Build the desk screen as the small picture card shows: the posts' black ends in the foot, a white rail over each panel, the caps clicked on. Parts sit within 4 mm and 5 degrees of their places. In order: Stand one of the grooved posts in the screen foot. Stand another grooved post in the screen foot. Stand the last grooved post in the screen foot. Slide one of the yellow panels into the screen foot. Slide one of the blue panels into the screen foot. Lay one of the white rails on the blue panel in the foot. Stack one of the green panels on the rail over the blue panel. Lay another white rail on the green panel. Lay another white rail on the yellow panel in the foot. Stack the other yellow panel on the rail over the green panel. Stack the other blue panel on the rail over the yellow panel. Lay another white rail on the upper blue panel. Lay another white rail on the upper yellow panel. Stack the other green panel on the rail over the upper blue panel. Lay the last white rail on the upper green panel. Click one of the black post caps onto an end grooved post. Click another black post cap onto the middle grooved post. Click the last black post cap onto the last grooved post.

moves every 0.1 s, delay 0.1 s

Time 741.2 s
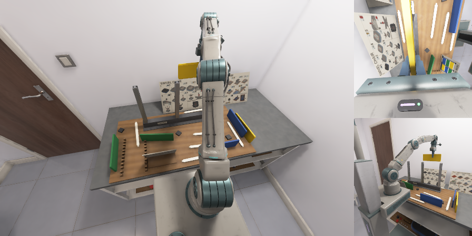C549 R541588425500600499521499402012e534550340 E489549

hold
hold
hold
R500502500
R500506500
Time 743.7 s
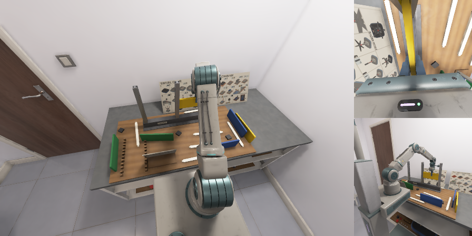C549 R541658425500600499521499402012e531561349 E489549

R500537499
R500532499
R500525500
R500519500
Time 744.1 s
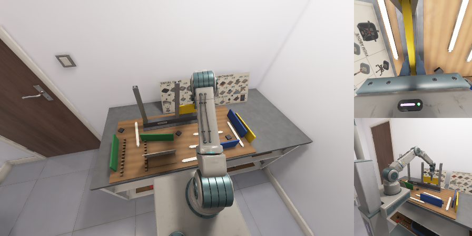C549 R541673425500600499521499402012e531569353 E489549

R500512500
R500507500
R500503500
hold
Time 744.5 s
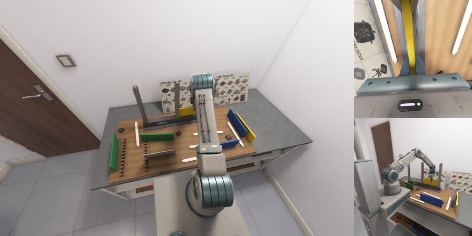C549 R541678425500600499521499402012e531571354 E489549

hold
R500502499500500500516
hold
hold
hold
